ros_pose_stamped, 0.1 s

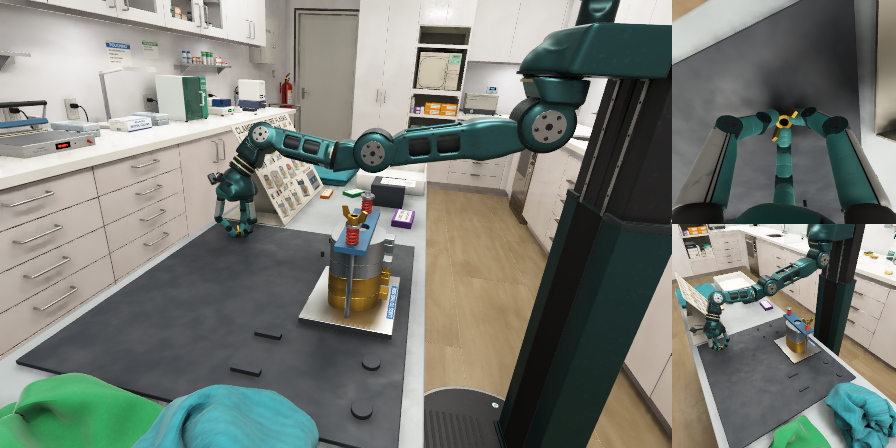R 734 4 904, 0 0 -100, -83 -55 0, 12, tips 0 -15 152, 13 8 153, -11 6 151. Base. Camera 397 826 1287, 10 -92 -38, -99 -13 5
pose: {position: {x: 0.7342, y: 0.0040, z: 0.9041}, orientation: {x: 0.881, y: -0.473, z: -0.001, w: 0.001}}
gripper: {position: 0.0124}
thumb: {thumb_x: 0.0000, thumb_y: -0.0154, thumb_z: 0.1521}
index: {index_x: 0.0135, index_y: 0.0078, index_z: 0.1525}
middle: {middle_x: -0.0109, middle_y: 0.0063, middle_z: 0.1511}
base: {forward: 0.0000, left: 0.0000, turn_left: 0.000}

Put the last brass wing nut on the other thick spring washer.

pose: {position: {x: 0.7343, y: 0.0040, z: 0.9173}, orientation: {x: 0.881, y: -0.473, z: -0.001, w: 0.001}}
gripper: {position: 0.0113}
thumb: {thumb_x: 0.0000, thumb_y: 0.0093, thumb_z: 0.1380}
index: {index_x: -0.0143, index_y: -0.0094, index_z: 0.1309}
middle: {middle_x: 0.0143, middle_y: -0.0088, middle_z: 0.1324}
base: {forward: -0.0001, left: 0.0000, turn_left: 0.000}
